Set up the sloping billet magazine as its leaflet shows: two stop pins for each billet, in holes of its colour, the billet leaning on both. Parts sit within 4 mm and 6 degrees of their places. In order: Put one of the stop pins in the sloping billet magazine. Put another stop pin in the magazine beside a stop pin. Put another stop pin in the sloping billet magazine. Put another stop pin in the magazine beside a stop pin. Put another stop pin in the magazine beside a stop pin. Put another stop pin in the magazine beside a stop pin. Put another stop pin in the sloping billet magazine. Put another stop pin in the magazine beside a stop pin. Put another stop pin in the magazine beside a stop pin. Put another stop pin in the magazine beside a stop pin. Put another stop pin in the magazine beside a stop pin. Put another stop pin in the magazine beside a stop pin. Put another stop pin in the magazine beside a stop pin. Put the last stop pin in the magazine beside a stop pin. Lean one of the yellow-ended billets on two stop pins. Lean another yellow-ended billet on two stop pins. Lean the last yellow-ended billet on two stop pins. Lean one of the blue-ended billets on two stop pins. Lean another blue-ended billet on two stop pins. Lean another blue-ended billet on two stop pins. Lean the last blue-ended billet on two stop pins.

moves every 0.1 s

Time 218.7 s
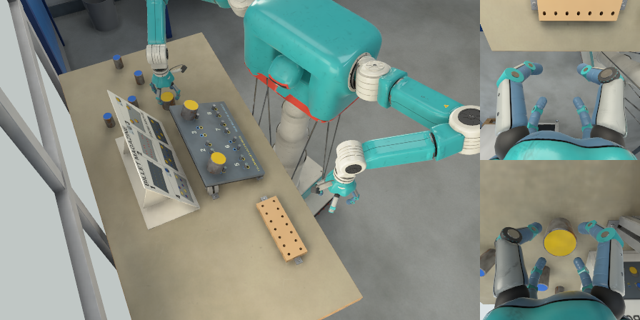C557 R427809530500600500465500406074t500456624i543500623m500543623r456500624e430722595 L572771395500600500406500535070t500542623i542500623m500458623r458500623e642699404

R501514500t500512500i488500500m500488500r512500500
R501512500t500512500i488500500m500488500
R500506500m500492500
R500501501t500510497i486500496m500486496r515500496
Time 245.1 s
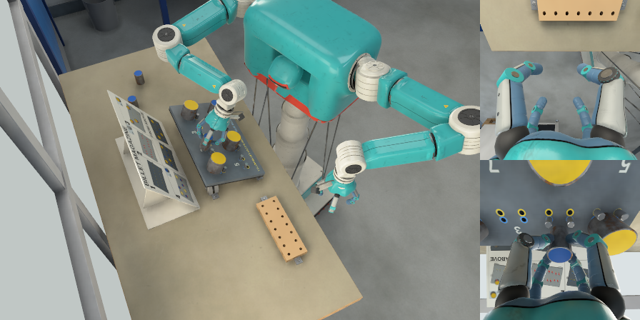C557 R473786459458588479473466410029t500479622i520500622m500522623r478500622e442731518 L572771395500600500406500535070t500542623i542500623m500458623r458500623e642699404

R500508500m499462472r537501473
R501506501m499462472
R503504502m499462472
R505503502t500521489i473501484m499469481r530501482
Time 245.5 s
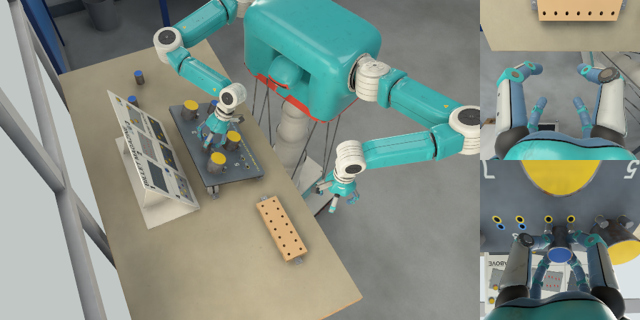C557 R473790459458588479473466410029t500479622i520500622m500522623r478500622e442734518 L572771395500600500406500535070t500542623i542500623m500458623r458500623e642699404

R504500502t500508497i490500496m499488496r511500496
Rt500499500i501500500m500501500r499500500
Rt500498500i502500500m500502500r498500500
Rt500497500i503500500m500502500r498500500
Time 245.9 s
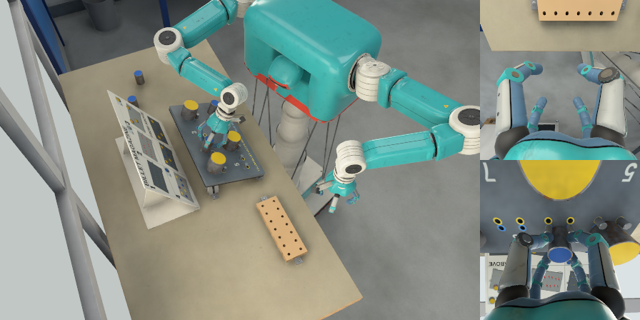C557 R474790459458588479473466410034t500477623i523500622m500525623r475500623e442734518 L572771395500600500406500535070t500542623i542500623m500458623r458500623e642699404

Rt500496500i503500500m500503500r497500500
Rt500493500i507500500m500508499r493500500
Rt500494500i507500500m500508499
Rt500495500i506500501m500505500r496500500
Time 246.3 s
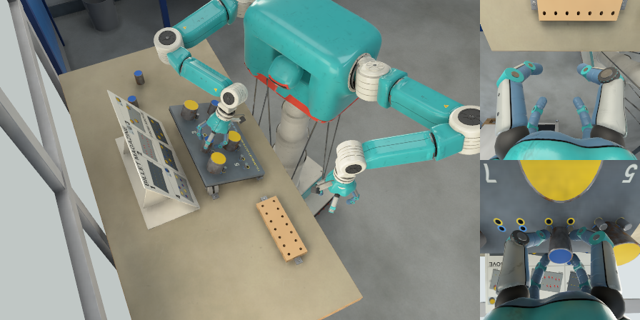C557 R474790459458588479473466410048t500470623i529500622m500532623r469500623e442734518 L572771396500600500406500535070t500542623i542500623m500458623r458500623e642699404

hold
hold
Rm500499500
hold
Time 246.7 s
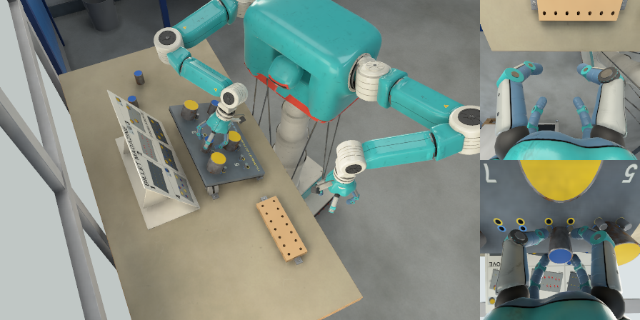C557 R474790459458588479473466410051t500468623i531500623m500532623r468500623e442734518 L572771396500600500406500535070t500542623i542500623m500458623r458500623e642699404

hold
R504489502
R506481503
R505481504
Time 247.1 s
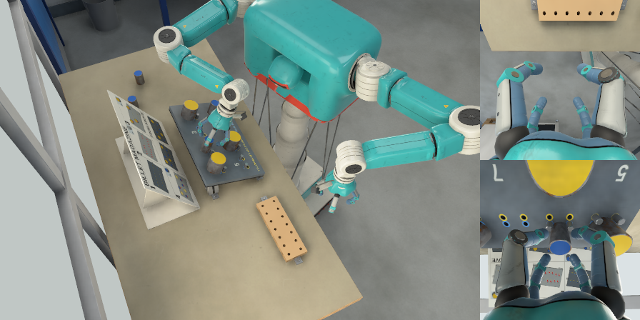C557 R475785460458588479473466410051t500468623i531500623m500532623r468500623e442732518 L572771395500600500406500535070t500542623i542500623m500458623r458500623e642699404

R501485505t500498500i502500500m500502500r498500500
R491484510501500499500
R481481516501500498500i502500500
R470483524502500496500
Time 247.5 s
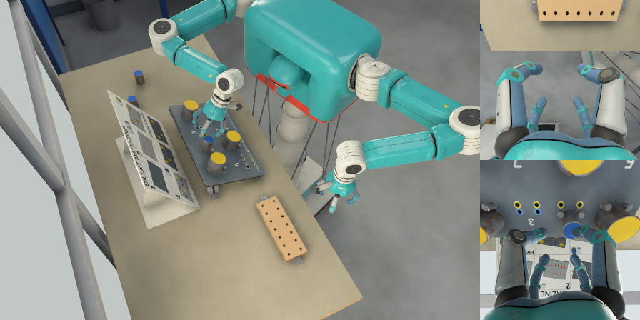C557 R470778465460590480473467410054t500466623i533500623m500534623r467500623e438728522 L572771395500600500406500535070t500542623i542500623m500458623r458500623e642699404

R462487530503500495500e475488546
R458491534504501495500e477488551
R460495536504500494500
R461498537504500493500
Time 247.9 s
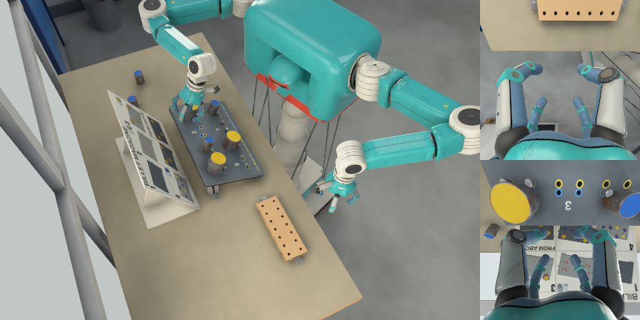C557 R451775480469594485470475408054t500466623i534500623m500534623r467500623e428724544 L572771395500600500406500535070t500542623i542500623m500458623r458500623e642699404

R460501538504500493500
R461505539504500493500
R462508539504501493500
R462510538503501493500
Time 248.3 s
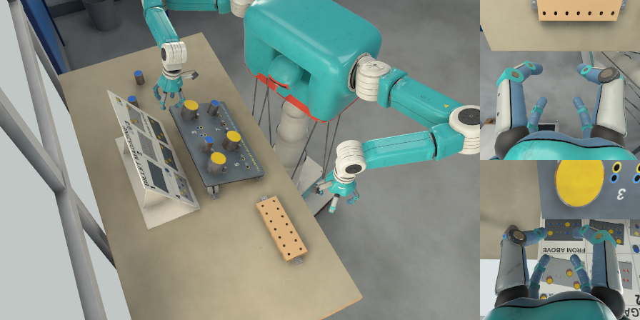C557 R434778497479597491467484407054t500466623i534500623m500534623r467500623e425722569 L572771396500600500406500535070t500542623i542500623m500458623r458500623e642698404

R462512537503500493500
R461514536503500493500e506495536
R461516535503500493500e507495529 Le500499500
R461518533503500494500
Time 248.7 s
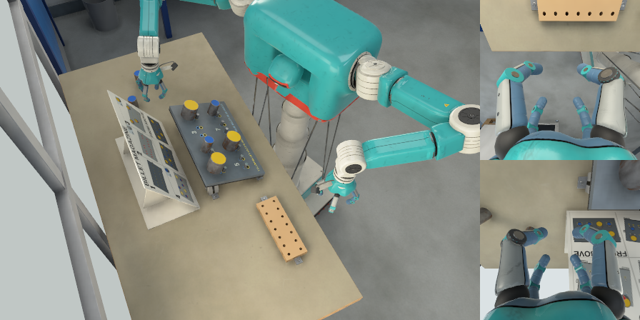C557 R417786513490599495466492406054t500466623i534500623m500534623r467500623e427720585 L572771396500600500406500535070t500542623i542500623m500458623r458500623e642698404

R460520531503500494500
R459522528502500494500
R460524525502500495500
R466524519502500496500
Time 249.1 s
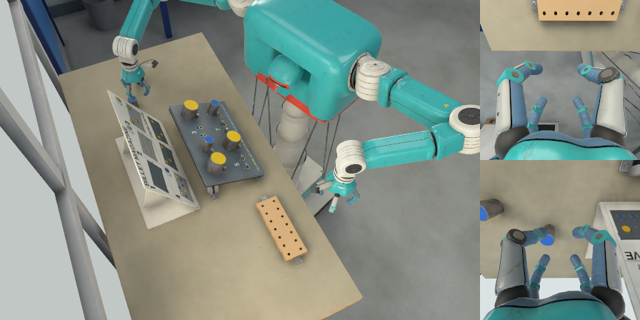C557 R399796524498600499465498406054t500466623i534500623m500534623r467500623e429724589 L572771396500600500406500535070t500542623i542500623m500458623r458500623e642698404

R472522514501500497500
R483517508
R492511503
R497506501
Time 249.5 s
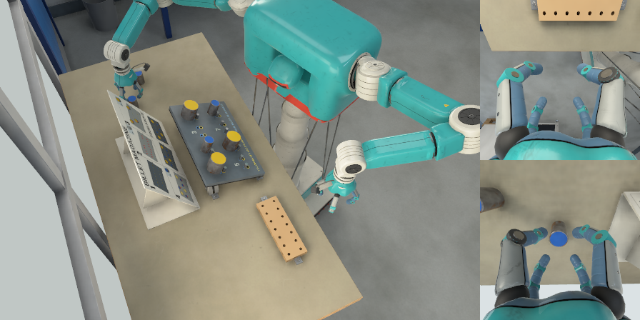C557 R392803527500600499465500406054t500466623i534500623m500534623r467500623e428729587 L572771396500600500406500535070t500542623i542500623m500458623r458500623e642698404

R499502501
R500500501
hold
hold
R500505500
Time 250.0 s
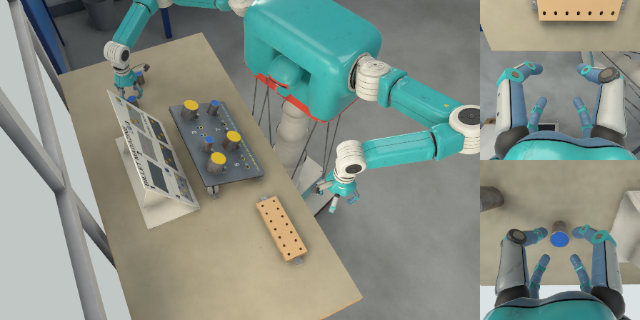C557 R392804527500600500465500406054t500466623i534500623m500534623r467500623e428729587 L572771396500600500406500535070t500542623i542500623m500458623r458500623e642698404

R499512500
R500516501
R500516501t500504500i495500500m500496500r504500500
R501514501t500512500i488500500m500488500r512500500
